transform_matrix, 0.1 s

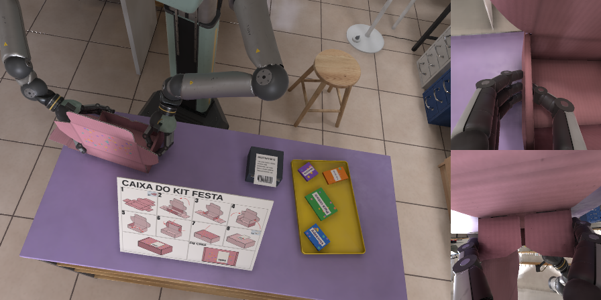R 532 -47 865, -3 84 -54, -100 -4 0, 126, tips 0 -87 138, 23 78 144, 0 80 142, -23 83 140. L 504 165 859, 66 0 -75, 5 -100 5, 4, tips 0 10 143, 23 -12 145, 0 -12 146, -23 -11 146. Base. Camera 906 506 1899, -44 -10 -89, -41 91 10
right matrix: 0.023 -0.999 -0.033 0.532 -0.542 -0.040 0.839 -0.047 -0.840 -0.002 -0.543 0.865; gripper: 0.126; thumb: 0.000 -0.087 0.138; index: 0.023 0.078 0.144; middle: 0.000 0.080 0.142; ring: -0.023 0.083 0.140
left matrix: 0.750 0.050 0.660 0.504 0.071 -0.997 -0.005 0.165 0.658 0.050 -0.751 0.859; gripper: 0.004; thumb: 0.000 0.010 0.143; index: 0.023 -0.012 0.145; middle: 0.000 -0.012 0.146; ring: -0.023 -0.011 0.146
base: 0.000 0.000 0.000

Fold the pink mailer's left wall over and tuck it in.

right matrix: 0.017 -1.000 -0.013 0.534 -0.542 -0.020 0.840 -0.047 -0.840 -0.007 -0.542 0.863; thumb: 0.000 -0.078 0.142; index: 0.023 0.066 0.148; middle: 0.000 0.068 0.147; ring: -0.023 0.082 0.141
left matrix: 0.749 0.102 0.654 0.504 0.069 -0.995 0.076 0.164 0.659 -0.012 -0.752 0.855; gripper: 0.000; thumb: 0.000 -0.005 0.135; index: 0.023 -0.004 0.142; middle: 0.000 -0.003 0.142; ring: -0.023 0.000 0.142
